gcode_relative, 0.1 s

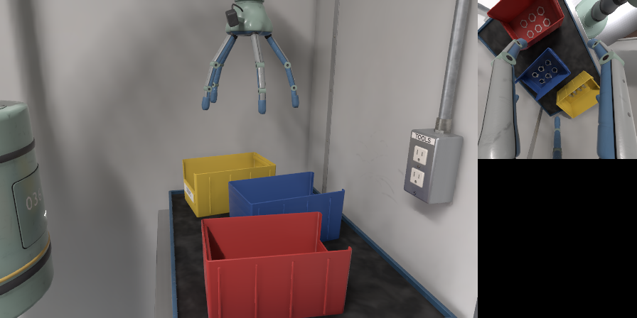R 549 105 1285, -1 -1 -100, -6 100 -1, 182, tips 0 -100 192, 95 -31 192, 59 81 192, -59 81 192, -95 -31 192. Camera 379 -671 1390, 18 94 -28, 98 -19 0

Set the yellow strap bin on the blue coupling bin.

G91 G1 X-0.7 Y19.1 Z-12.6 A-0.1 B0.0 C0.7 S182.3
